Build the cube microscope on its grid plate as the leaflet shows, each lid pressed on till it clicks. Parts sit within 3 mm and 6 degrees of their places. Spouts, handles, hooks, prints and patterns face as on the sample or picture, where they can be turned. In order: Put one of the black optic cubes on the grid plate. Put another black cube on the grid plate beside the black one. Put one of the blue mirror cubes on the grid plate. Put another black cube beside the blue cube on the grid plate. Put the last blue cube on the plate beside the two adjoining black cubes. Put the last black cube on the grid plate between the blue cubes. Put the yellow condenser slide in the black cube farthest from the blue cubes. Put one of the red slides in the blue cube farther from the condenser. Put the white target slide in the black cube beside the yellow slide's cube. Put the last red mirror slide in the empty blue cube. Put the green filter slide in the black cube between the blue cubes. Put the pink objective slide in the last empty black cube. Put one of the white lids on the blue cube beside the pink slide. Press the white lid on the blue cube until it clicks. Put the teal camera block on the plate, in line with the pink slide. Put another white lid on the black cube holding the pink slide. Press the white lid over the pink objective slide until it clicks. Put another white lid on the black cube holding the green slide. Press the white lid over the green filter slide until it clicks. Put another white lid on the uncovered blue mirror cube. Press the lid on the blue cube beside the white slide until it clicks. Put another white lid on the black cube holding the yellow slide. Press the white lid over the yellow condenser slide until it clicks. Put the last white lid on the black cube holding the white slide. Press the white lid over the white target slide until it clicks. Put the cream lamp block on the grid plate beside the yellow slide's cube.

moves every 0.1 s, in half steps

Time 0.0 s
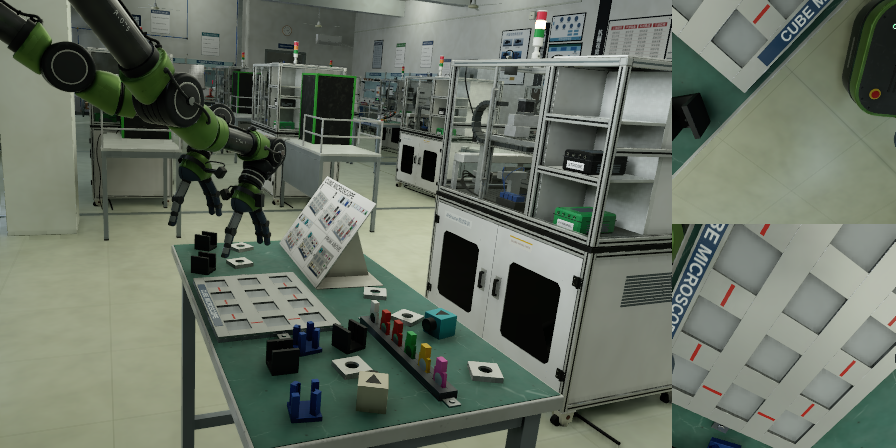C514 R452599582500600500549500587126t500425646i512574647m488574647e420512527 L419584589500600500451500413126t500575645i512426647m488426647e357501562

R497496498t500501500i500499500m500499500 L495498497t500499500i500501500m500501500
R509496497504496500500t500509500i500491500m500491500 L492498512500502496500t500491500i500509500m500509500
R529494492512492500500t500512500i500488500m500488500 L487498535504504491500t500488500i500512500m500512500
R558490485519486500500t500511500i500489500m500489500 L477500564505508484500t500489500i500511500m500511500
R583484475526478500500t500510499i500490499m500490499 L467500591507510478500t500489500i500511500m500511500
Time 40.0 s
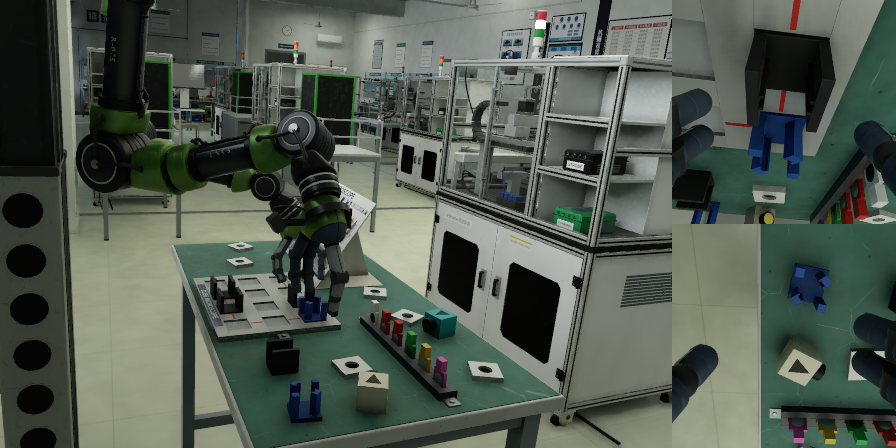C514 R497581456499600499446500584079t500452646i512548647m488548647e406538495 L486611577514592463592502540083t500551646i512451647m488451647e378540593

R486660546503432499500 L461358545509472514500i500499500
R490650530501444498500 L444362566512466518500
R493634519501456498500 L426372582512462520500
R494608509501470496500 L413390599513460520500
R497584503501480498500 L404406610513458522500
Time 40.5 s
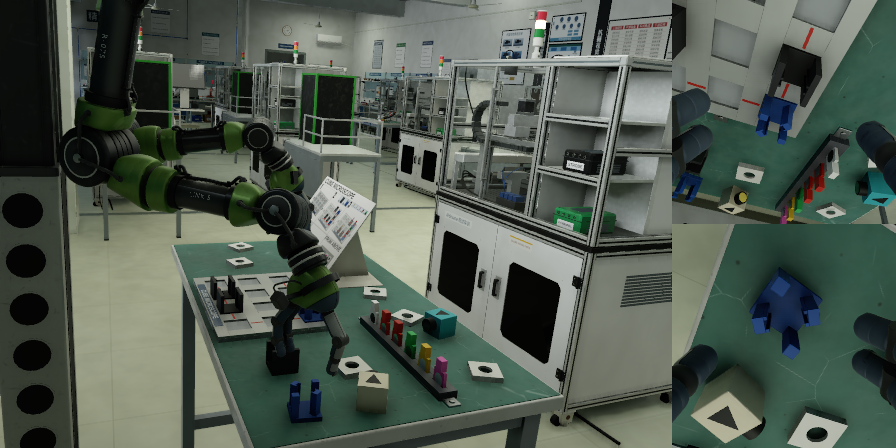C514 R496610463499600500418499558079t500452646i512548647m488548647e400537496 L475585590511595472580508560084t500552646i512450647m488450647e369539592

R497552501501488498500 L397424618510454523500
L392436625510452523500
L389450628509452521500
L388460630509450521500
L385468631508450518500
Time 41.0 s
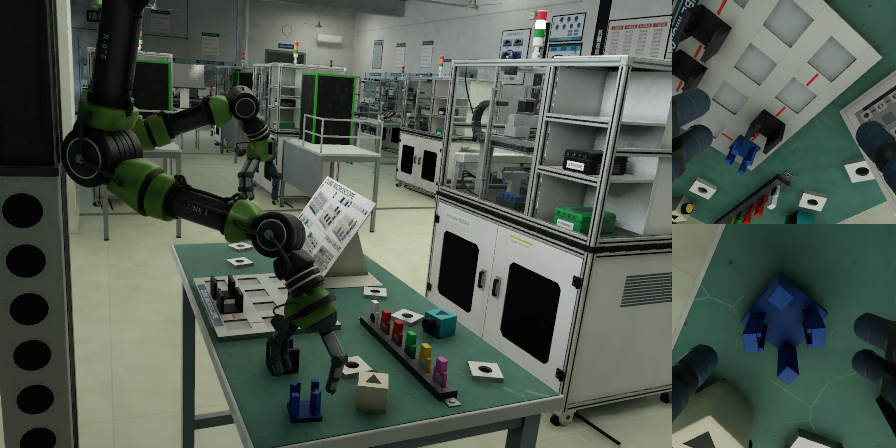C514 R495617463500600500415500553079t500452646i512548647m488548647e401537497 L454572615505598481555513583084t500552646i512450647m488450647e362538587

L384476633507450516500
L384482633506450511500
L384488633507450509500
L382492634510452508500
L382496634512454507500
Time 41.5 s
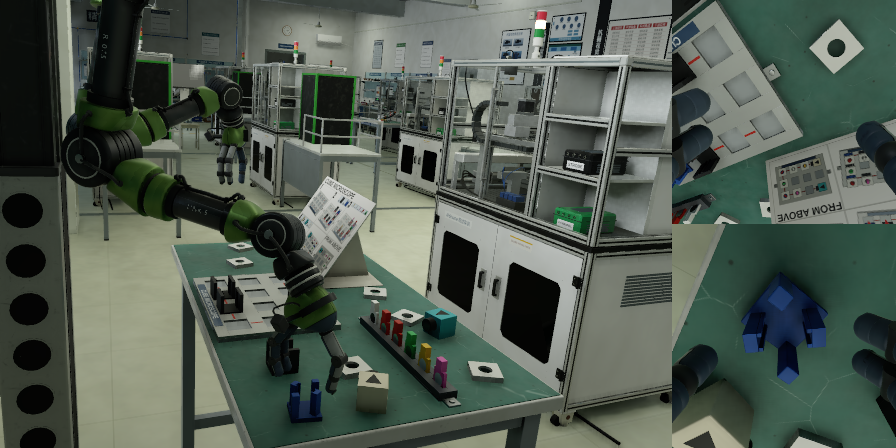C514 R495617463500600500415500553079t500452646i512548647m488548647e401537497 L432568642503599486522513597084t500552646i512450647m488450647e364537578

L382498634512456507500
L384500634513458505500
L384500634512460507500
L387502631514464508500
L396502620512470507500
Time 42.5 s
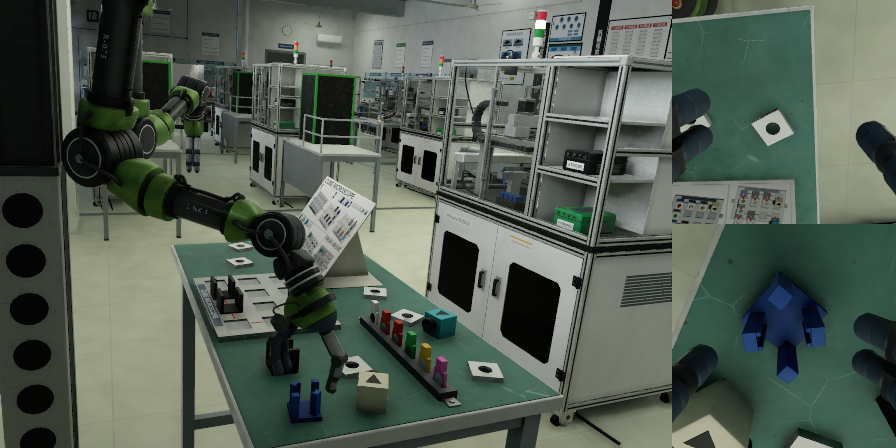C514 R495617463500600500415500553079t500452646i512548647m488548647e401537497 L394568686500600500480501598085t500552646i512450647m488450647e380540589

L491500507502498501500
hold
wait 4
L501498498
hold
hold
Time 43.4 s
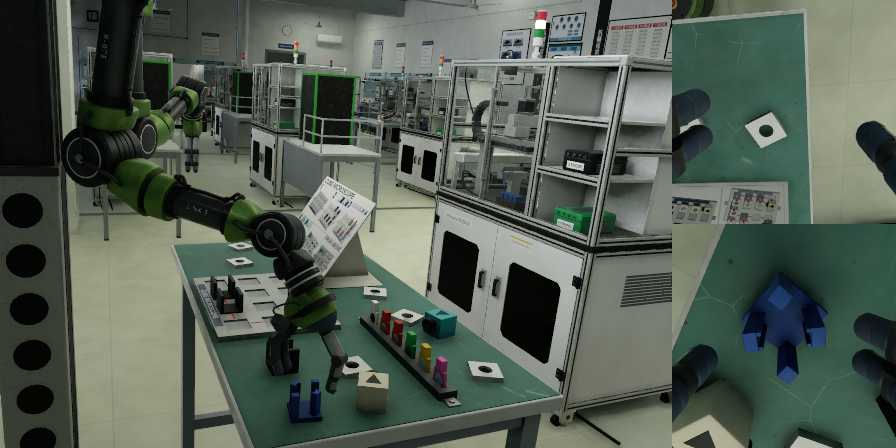C514 R495617463500600500415500553079t500452646i512548647m488548647e401537497 L394568687500600500479500598085t500552646i512450647m488450647e380540589

hold
R500512500t500504500i500496500m500496500
R500524500t500505500i500495500m500495500
R500532500i500495500m500495500
R500534500t500505500i500495500m500495500
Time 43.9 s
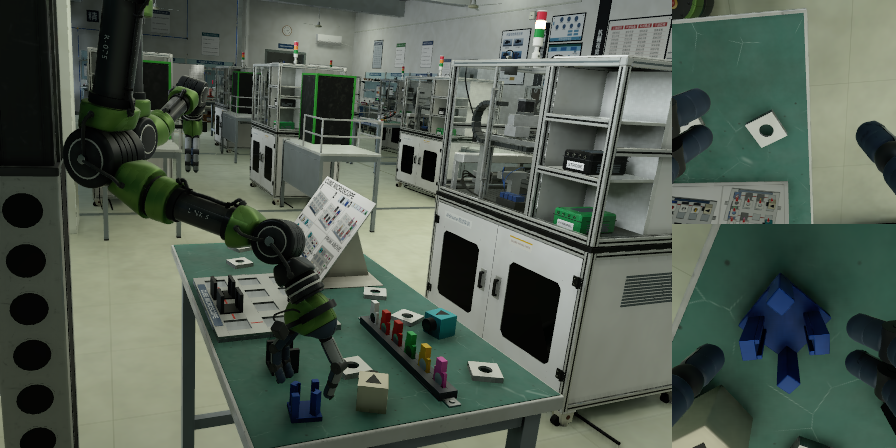C514 R496620463500600500415500553070t500456646i512543647m488543647e402537496 L394568687500600500480500598085t500552646i512450647m488450647e380540589

R498530499t500505500i500495500m500495500
R498522499t500505500i500495500m500495500
R498514499t500505500i500495500m500495500
Rt500505500i500495500m500495500
Rt500505500i500495500m500495500
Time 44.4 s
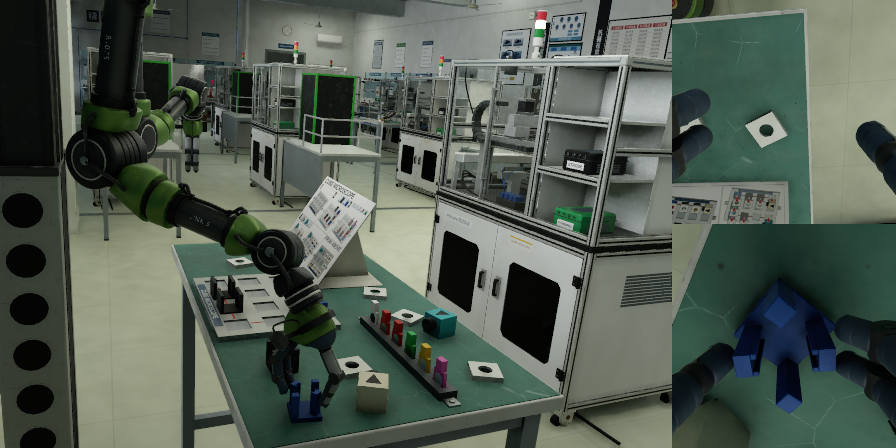C514 R496624463500600500415500553056t500464646i512536647m488536647e404538496 L394568687500600500480500598085t500552646i512450647m488450647e380540589

Rt500505500i500495500m500495500
Rt500505500i500495500m500495500
Rt500500499i500495500m500495500
Rt500502500i500499500m500499500
Rt500506499i500497499m500497499
Rt500509498i500496499m500497499
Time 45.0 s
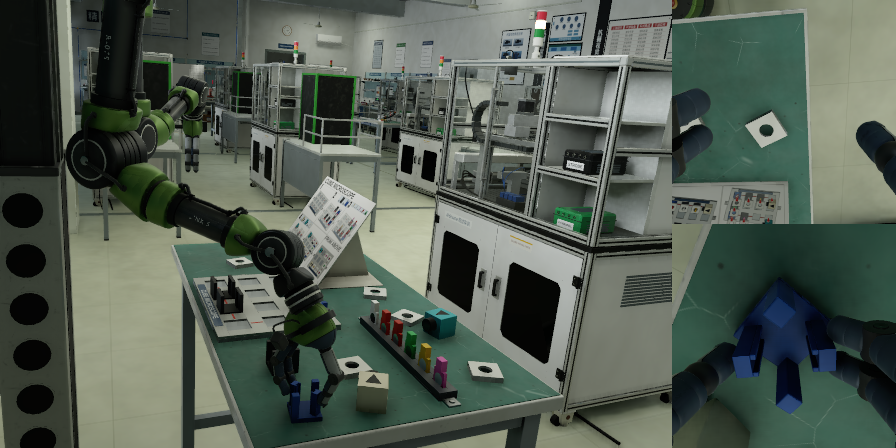C514 R496624463500600500415500553049t500467646i512533647m488532647e404538496 L394568687500600500480500598085t500552646i512450647m488450647e380540589

Rm500496499
Rt500507499i500494499m500495499
R498496499
R499480502
R499458504501500503500
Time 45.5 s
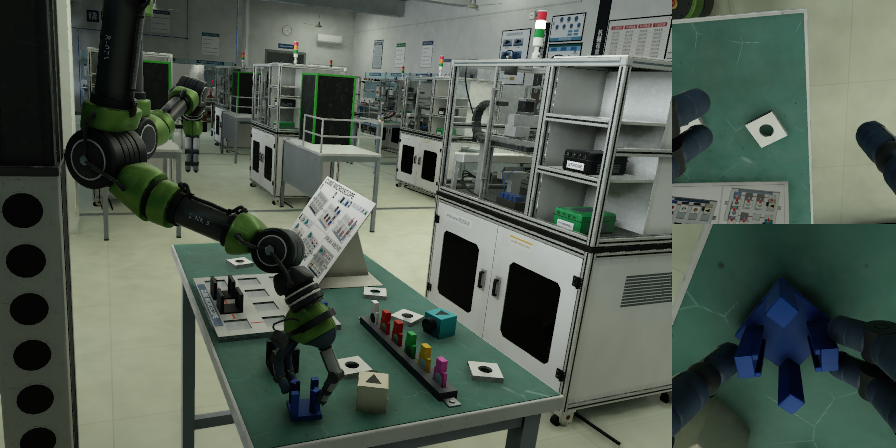C514 R496623463500600500415500553048t500468645i512533647m488533646e403538496 L394568687500600500480500598085t500552646i512450647m488450647e380540589

R498436521502500505500
R493422545503498510500
R487428577503496514500
R482442605501494518500
R475464621501492520500
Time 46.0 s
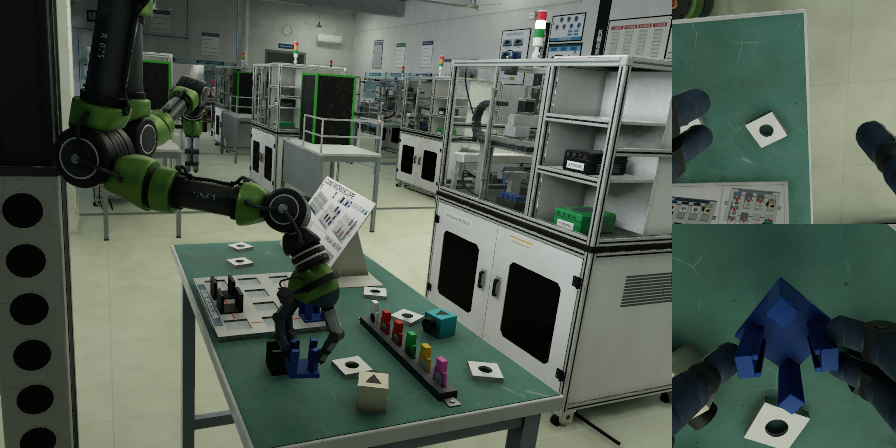C514 R494610476492600501415492551048t500468645i512533647m488533646e399537493 L394568687500600500480500598085t500552646i512450647m488450647e380540589

R469480632497492518500
R462492633496492516500
R454496632494492510500
R444500630494492504500
R434500627494492498500
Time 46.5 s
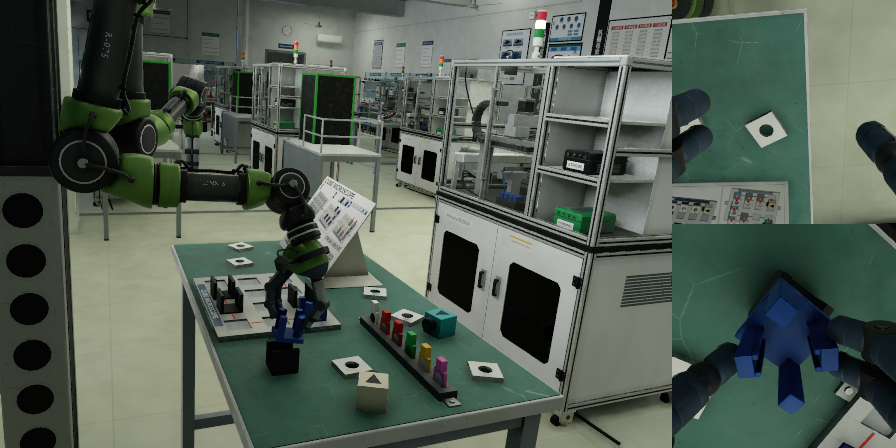C514 R485608503484599496413488547048t500468645i512533647m488533646e400537482 L394568687500600500480500598085t500552646i512450647m488450647e380540589

R426500621494492493500
R417500615497492490500
R409500610501494486500
R404502606504494484500
R402508599509494484500
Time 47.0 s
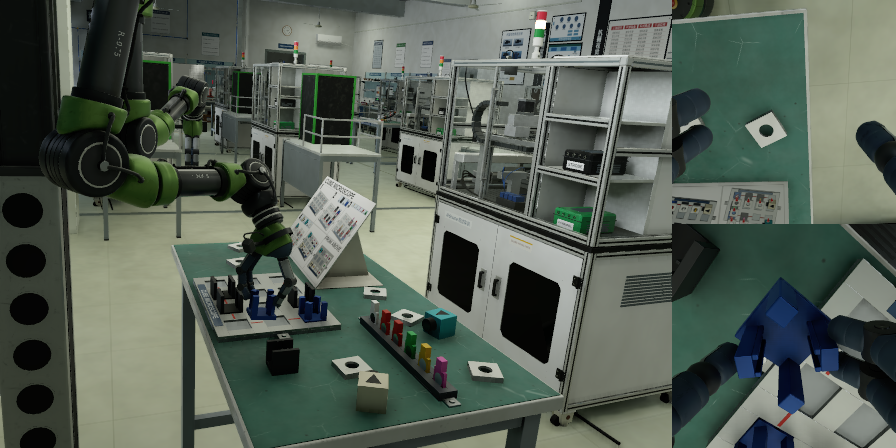C514 R468608526493600494410496543048t500468645i512533647m488533646e405536470 L394568687500600500480500598085t500552646i512450647m488450647e380540589

R405516591510494487500
R421534574511496489500
R439548555509496493500
R463552533
R481548516505498498500
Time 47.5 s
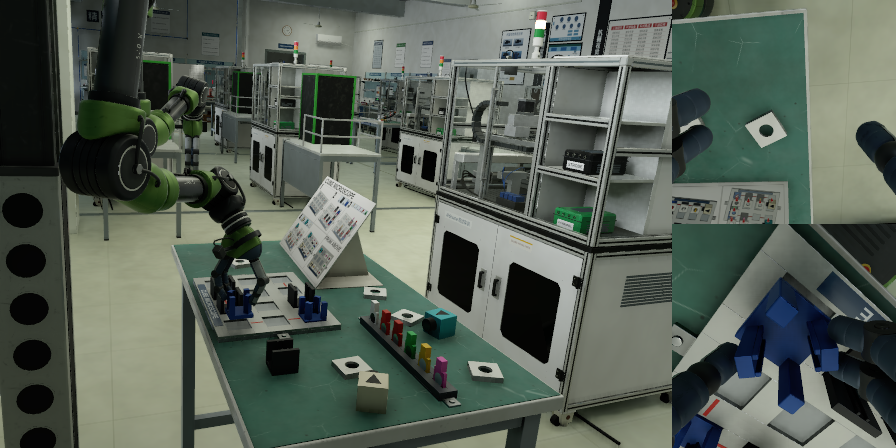C514 R455615539500600499408501540048t500468645i512533647m488533646e414536467 L394568687500600500480500598085t500552646i512450647m488450647e380540589

R491532505
hold
hold
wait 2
R501504498501500503500
R501508498
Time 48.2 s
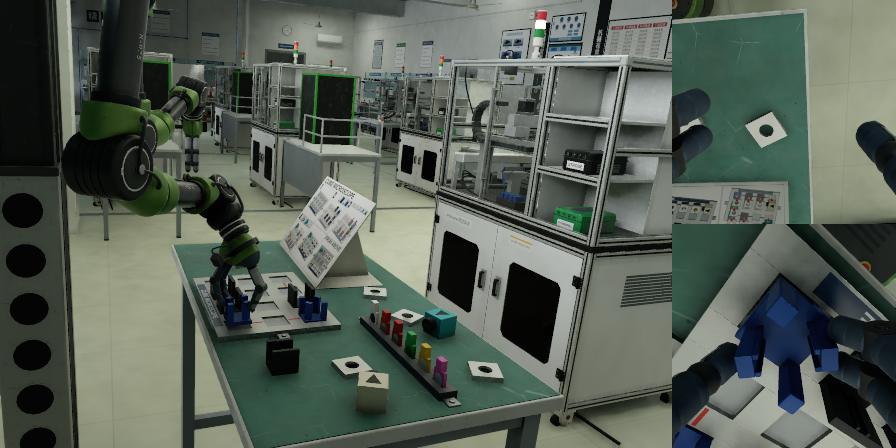C514 R455619539500600500408500540048t500468645i512533647m488533646e415537468 L394568687500600500480500598085t500552646i512450647m488450647e380540589

R501512498
R501512498499500502500
R501514498
R499514497
R499512497
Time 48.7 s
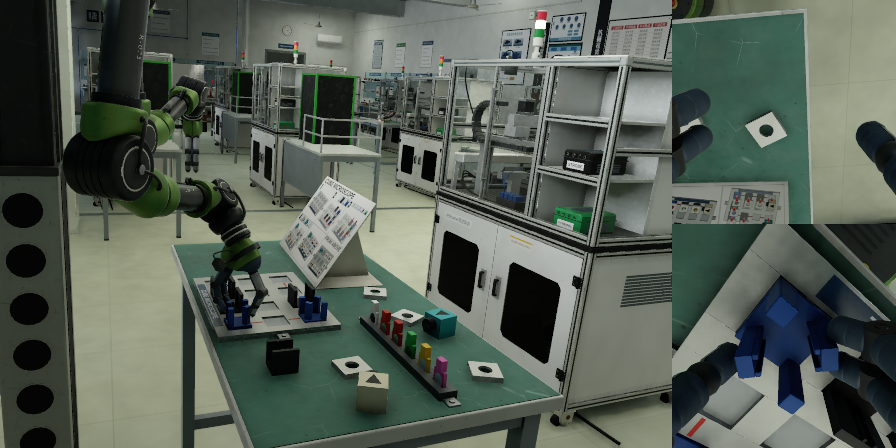C514 R455621539499600500408499540048t500468645i512533647m488533646e415537469 L394568687500600500480500598085t500552646i512450647m488450647e380540589

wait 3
R498498499t500505499i500495499m500496499
Rt500502500i500498500m500499500
Rt500499500i500501500m500501500
Rt500498500i500502500m500502500
Rt500497500i500504500m500503500
R501496498t500496500i500504500m500504500
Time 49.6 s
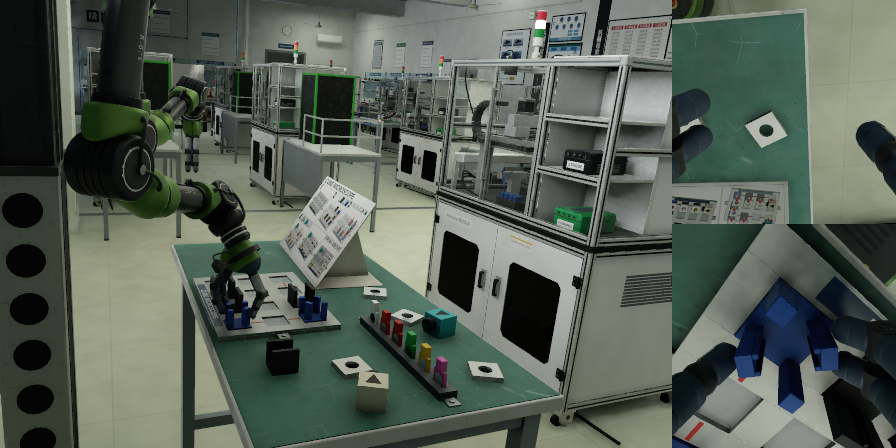C514 R455622539499600500408499540053t500465645i512536647m488535646e415537469 L394568687500600500480500598085t500552646i512450647m488450647e380540589

R501478498t500488500i500512500m500512500
R503456493500504500500t500488500i500510500
R518442471500516500500i500507500
R538440442500532500500
R562456409500554500500
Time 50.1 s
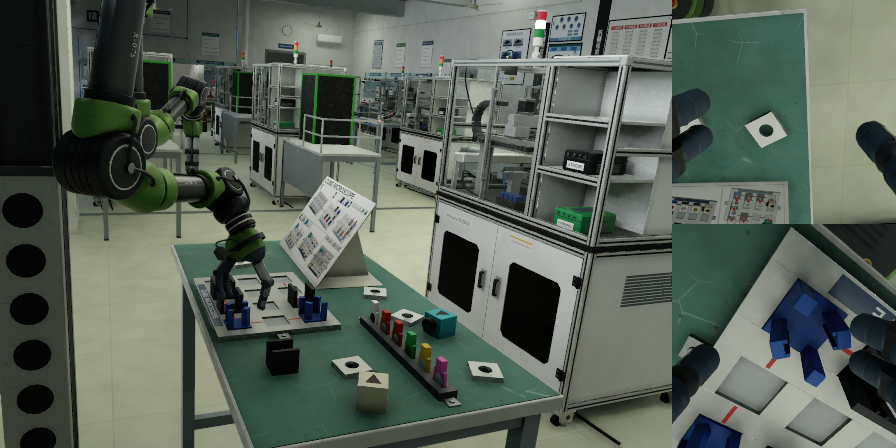C514 R459613534499600500413499549076t500453645i512546647m488546646e412536466 L394568687500600500480500598085t500552646i512450647m488450647e380540589

R581474384501572498500
R591490370499582497500
R592498367499584497500
R585504374496574499500
R574510390496562499500
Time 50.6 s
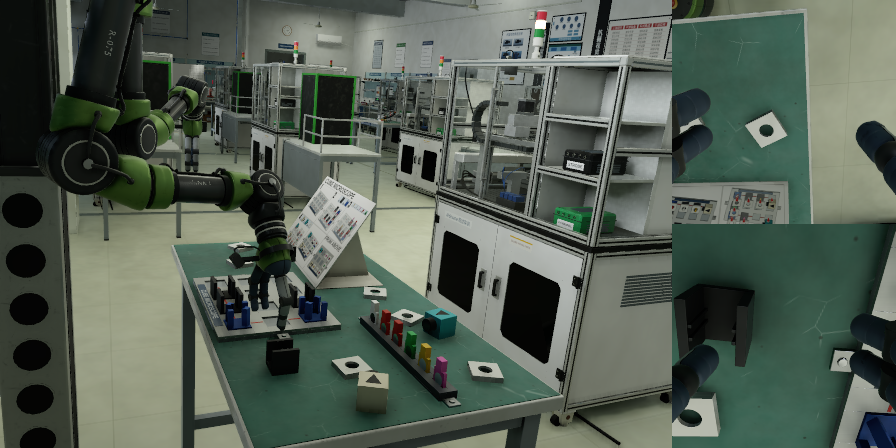C514 R476611509499600501450498587076t500453645i512546647m488546646e401536473 L394568687500600500480500598085t500552646i512450647m488450647e380540589

R556524419496544499500
R537536446499530497500
R518532471499516497500
hold
hold
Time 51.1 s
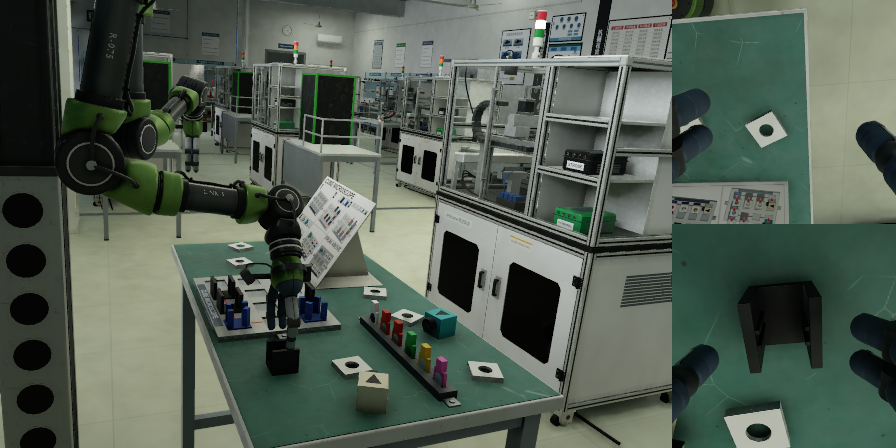C514 R483616501500600501466499594076t500453645i512546647m488546646e402537481 L394568687500600500480500598085t500552646i512450647m488450647e380540589

hold
R500500500
hold
hold
hold
R501500498
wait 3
R498512499t500505500i500495500m500495500
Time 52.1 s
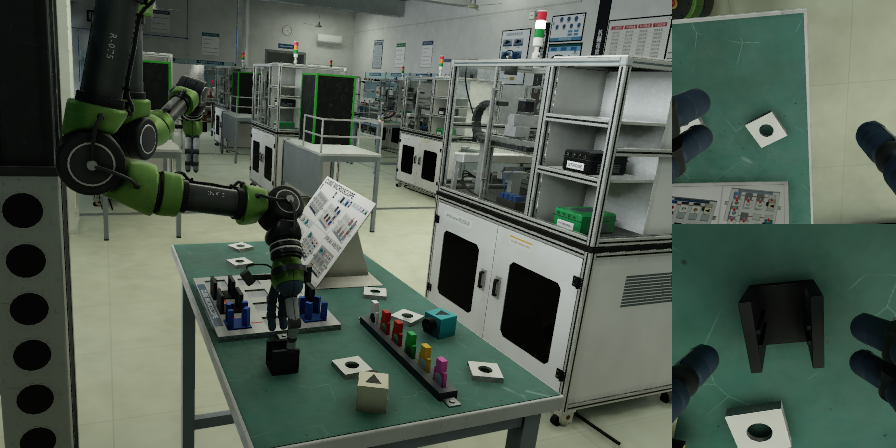C514 R483617501500600500466500594076t500453645i512546647m488546646e402537481 L394568687500600500480500598085t500552646i512450647m488450647e380540589

R498524499
R499532497t500505500i500495500m500495500
R499534497t500505500i500495500m500495500
R499530497t500505500i500495500m500495500
R498524499t500505500i500495500m500495500
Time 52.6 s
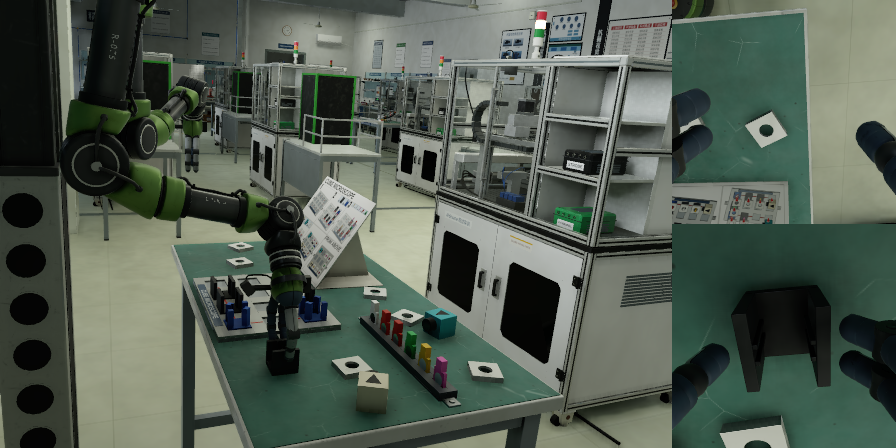C514 R483622500500600500466500594062t500460645i512539647m488539646e404538482 L394568687500600500480500598085t500552646i512450647m488450647e380540589

Rt500505500i500495500m500495500
Rt500505500i500495500m500495500
Rt500505500i500495500m500495500
R499500497t500505500i500495500m500495500
Rt500505500i500495500m500495500
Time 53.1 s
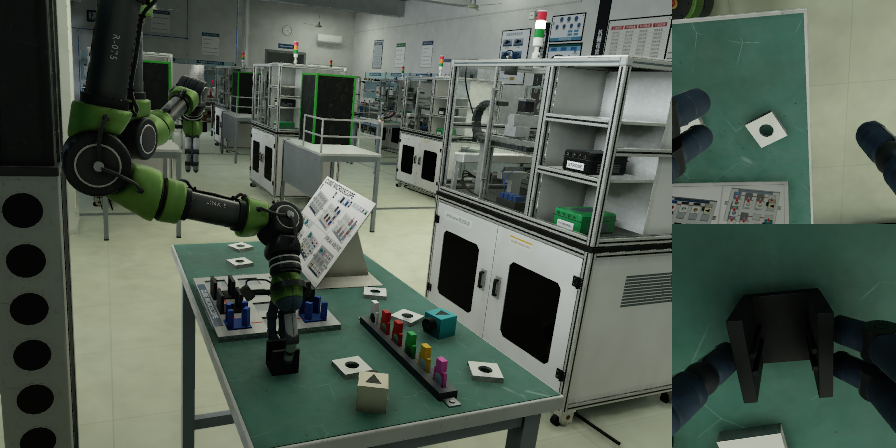C514 R483624501500600500466500594049t500466646i512533647m488533647e404538482 L394568687500600500480500598085t500552646i512450647m488450647e380540589

Rt500502500i500498500m500499500
Rt500507498i500494498m500495499
R498496499t500512497i500491498m500491498
R499480502t500514497i500490498m500490498
R497460507i500489498m500489498
R494444530t500513497
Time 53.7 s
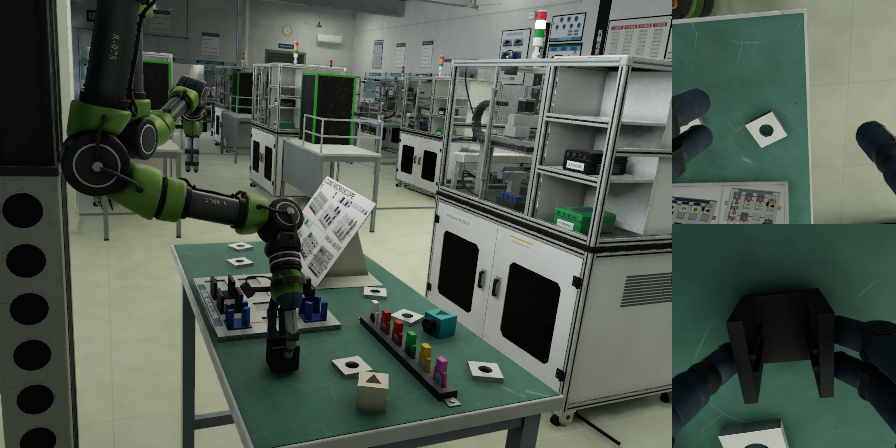C514 R483622501500600500466500594047t500468645i512532647m488532646e404537481 L394568687500600500480500598085t500552646i512450647m488450647e380540589

R488436558
R484446593500498500500
R479460617
R478478631499498502500
R477490637499498502500
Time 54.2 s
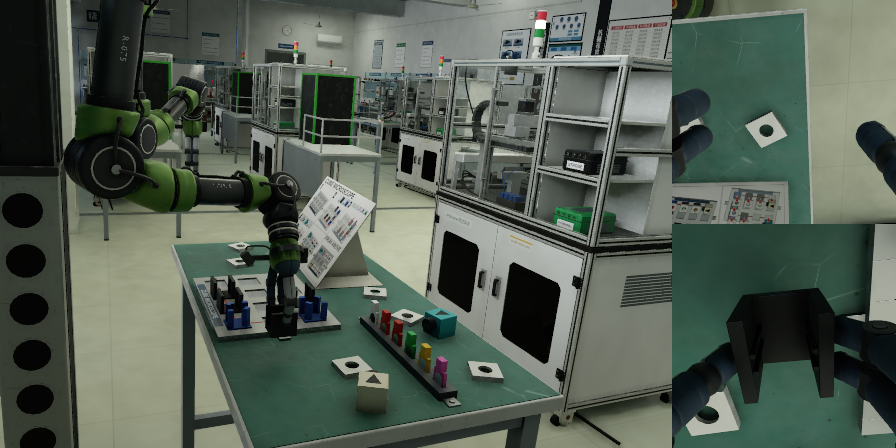C514 R480612519501600500465500594047t500468645i512532647m488532646e410538480 L394568687500600500480500598085t500552646i512450647m488450647e380540589

R475498637
R475502632502498501500
R478512614502498501500
R483524590
R488534556
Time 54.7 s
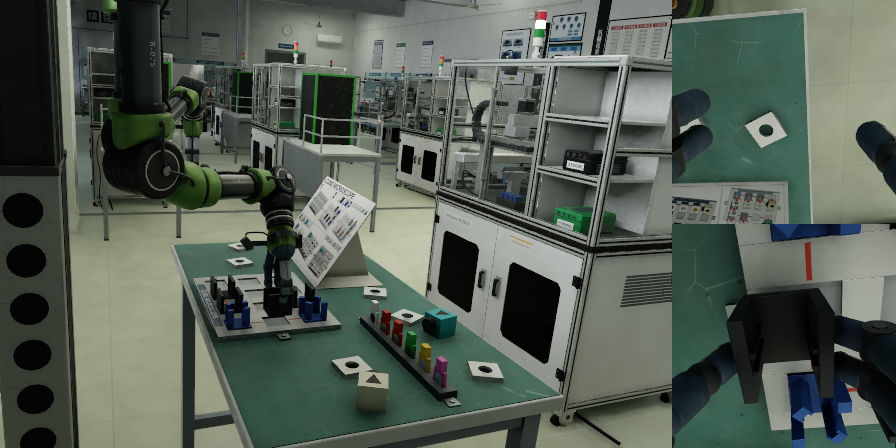C514 R476614543500600499464501593047t500468645i512532647m488532646e422540490 L394568687500600500480500598085t500552646i512450647m488450647e380540589

R493536529
R496526509
hold
hold
hold
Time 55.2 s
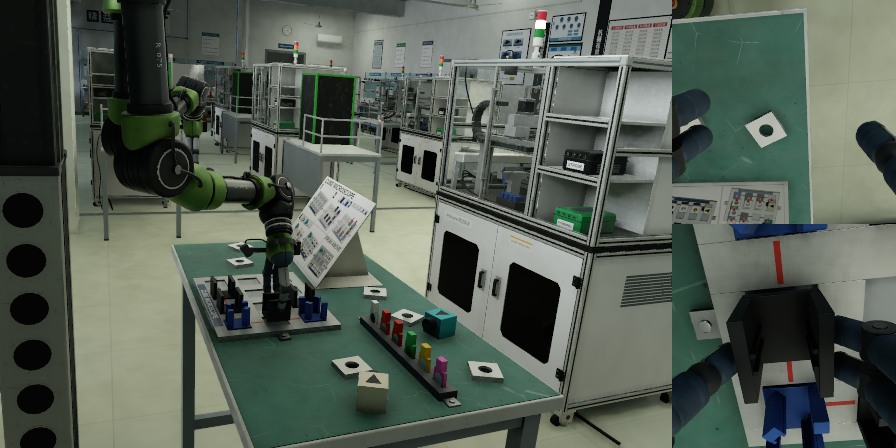C514 R475618547500600500464500593047t500468645i512532647m488532646e424540494 L394568687500600500480500598085t500552646i512450647m488450647e380540589

hold
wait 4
R499504497503498499500
R499508497
R497510497503498499500
R497510497
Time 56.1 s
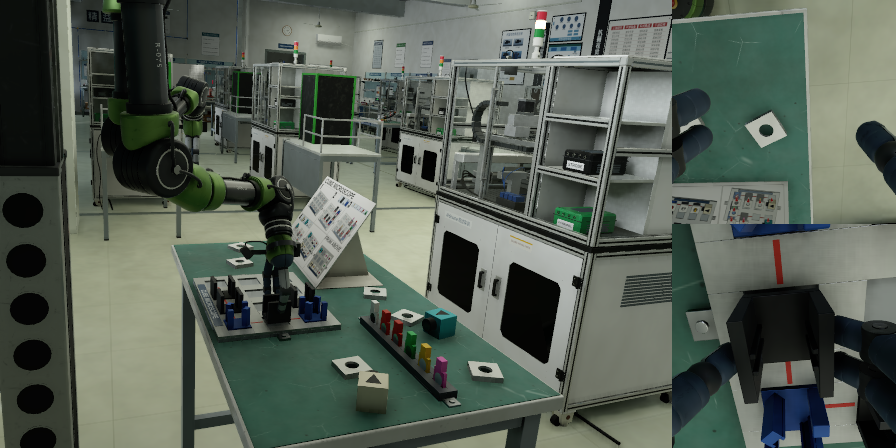C514 R475620547500600501463499593047t500468645i512532647m488532646e424540493 L394568687500600500480500598085t500552646i512450647m488450647e380540589

R499512497
R499514497
hold
R499506497
hold
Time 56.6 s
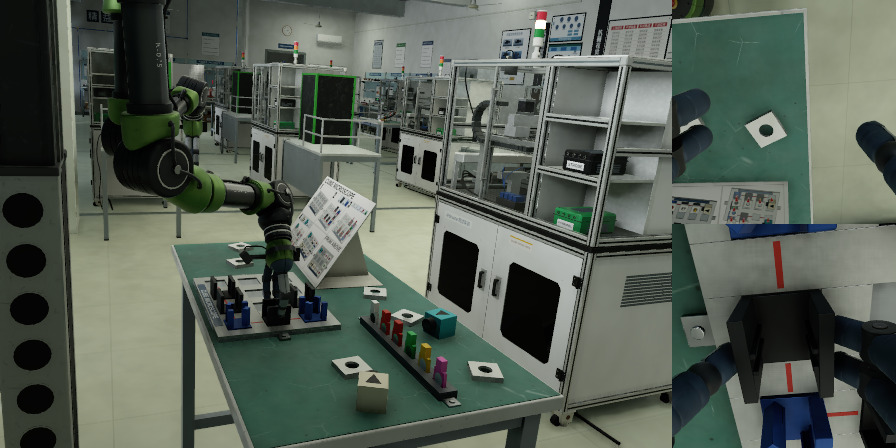C514 R475622547500600501463499593047t500468645i512532647m488532646e424540494 L394568687500600500480500598085t500552646i512450647m488450647e380540589

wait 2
Rt500506499i500494499m500494499
R499498497t500499500i500499500m500499500
Rt500498500i500502500m500502500
Rt500498500i500503500m500503500
Rt500497500i500504500m500504500
R499494497t500494500i500506500m500506500
R499476497t500494500
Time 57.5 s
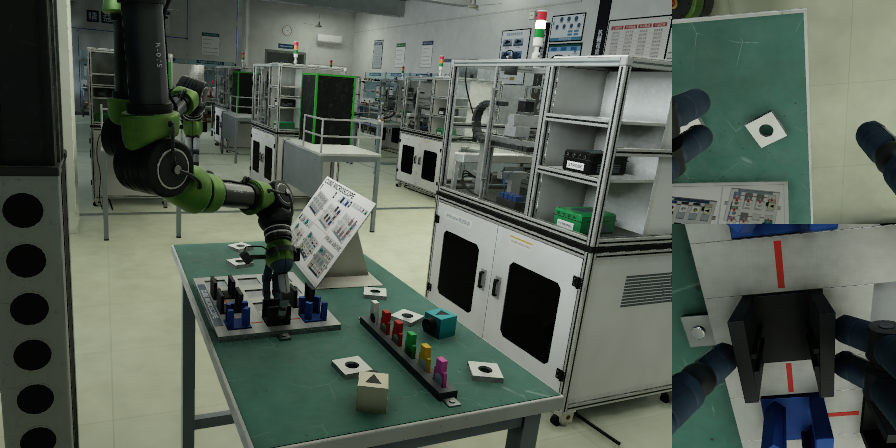C514 R475622547500600501463499593056t500464645i512537647m488537647e424540494 L394568687500600500480500598085t500552646i512450647m488450647e380540589

R501454496
R520434487501504498500
R543424472500506500500
R575432452500510500500
R599450436500514500500
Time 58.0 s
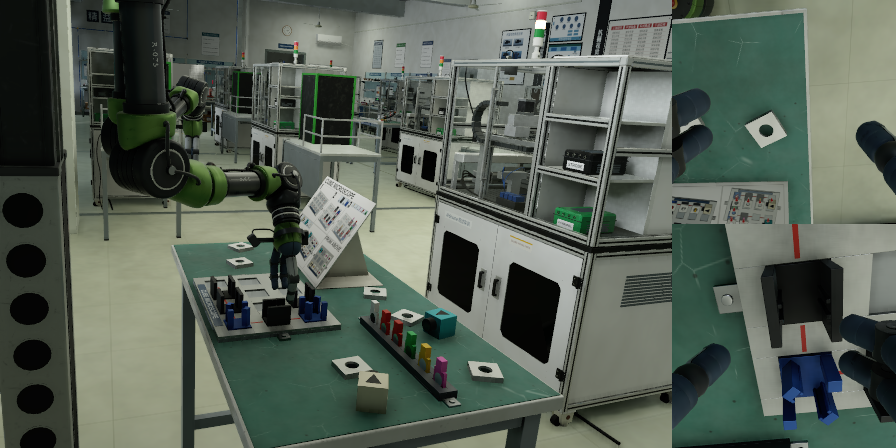C514 R481610544500600501465499594063t500460645i512540647m488540646e423540492 L394568687500600500480500598085t500552646i512450647m488450647e380540589

R615472428500518500500
R624486422498520499500
R626494421498520499500
R629498420498520499500
R629498420498520499500
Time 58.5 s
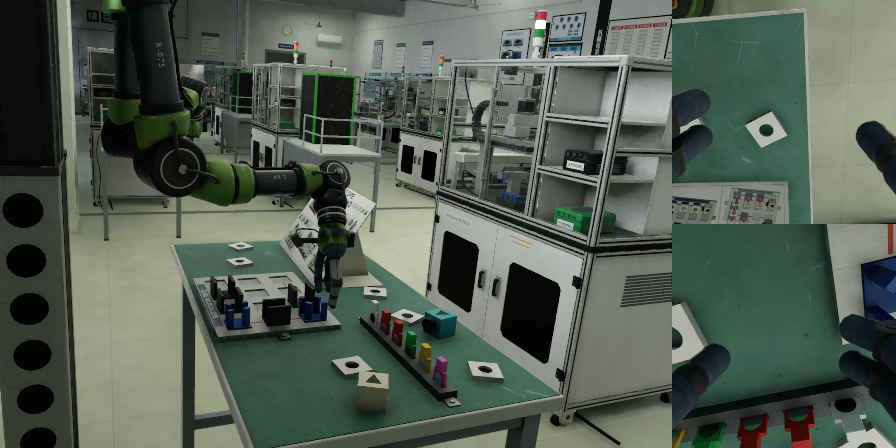C514 R506607529500600501478499597063t500460645i512540647m488540646e431539497 L394568687500600500480500598085t500552646i512450647m488450647e380540589

R627498419498522499500
R627498419498522499500
R627500419498522499500
R629500420498520499500
R626500421498518499500
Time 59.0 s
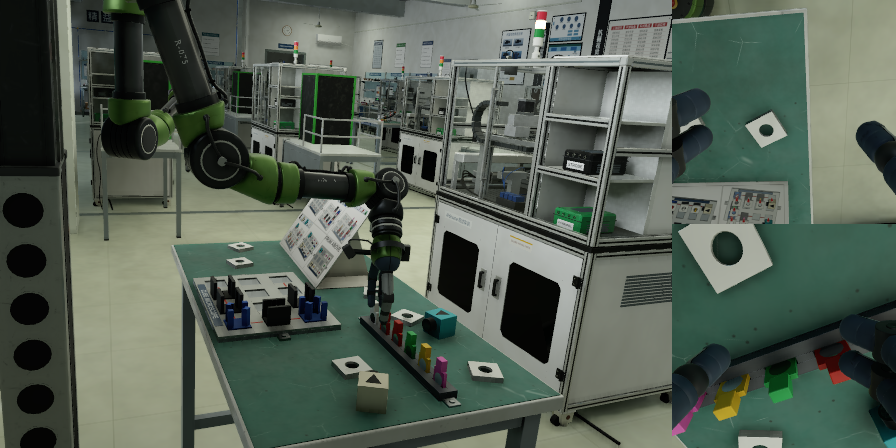C514 R532607513499600501493499600063t500460645i512540647m488540646e451534501 L394568687500600500480500598085t500552646i512450647m488450647e380540589

R618502426499516497500
R604508434499512497500
R576520451499508497500
R549532468498506499500
R525528482
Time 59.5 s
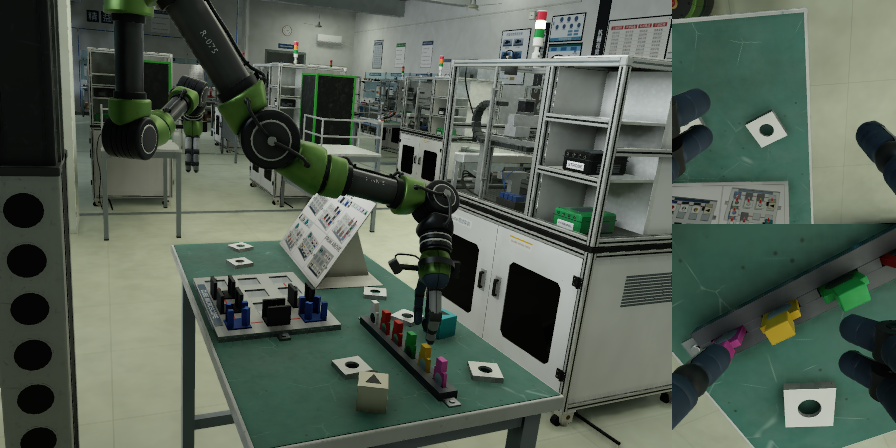C514 R552610501500600500501500600063t500460645i512540647m488540646e472524501 L394568687500600500480500598085t500552646i512450647m488450647e380540589

hold
hold
R498498499501500498500
hold
hold
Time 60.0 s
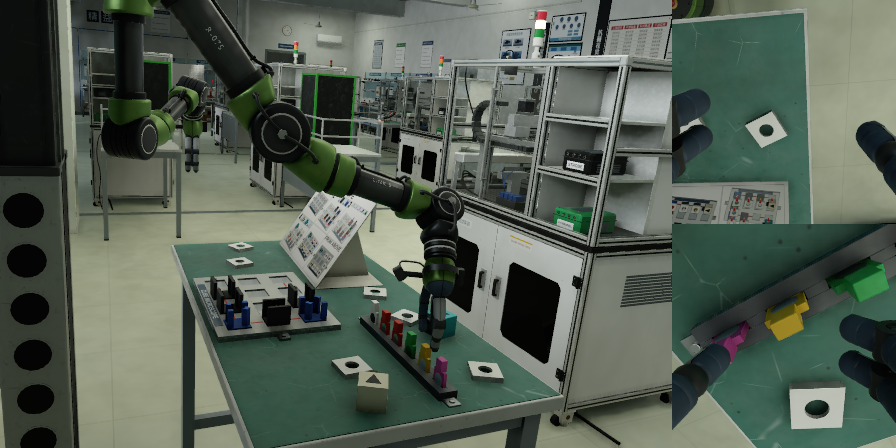C514 R553612500500600500502500600063t500460645i512540647m488540646e475522502 L394568687500600500480500598085t500552646i512450647m488450647e380540589

hold
R498512499t500505500i500495500m500495500
R498524499
R498532499t500505500i500495500m500495500
R496532500t500505500i500495500m500495500
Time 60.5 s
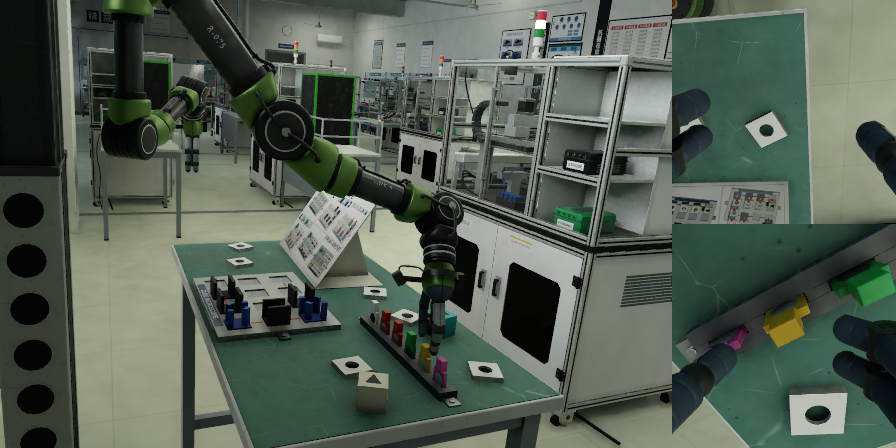C514 R553615501500600500502500600055t500464645i512536647m488536647e477521502 L394568687500600500480500598085t500552646i512450647m488450647e380540589

R496528500t500505500i500495500m500495500
R496520500t500505500i500495500m500495500
R496512499t500505500i500495500m500495500
Rt500504500i500495500m500495500
Rt500504500i500495500m500495500
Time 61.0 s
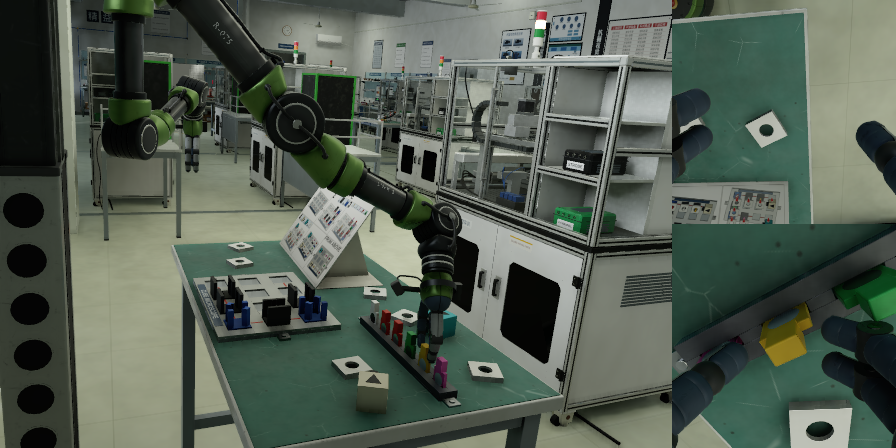C514 R553620501500600500502500600041t500471645i512529647m488529647e481517503 L394568687500600500480500598085t500552646i512450647m488450647e380540589

Rt500504500i500495500m500495500
R498498499t500504500i500495500m500495500
Rt500504500i500495500m500495500
Rt500504500i500495500m500495500
Rt500504500i500495500m500495500
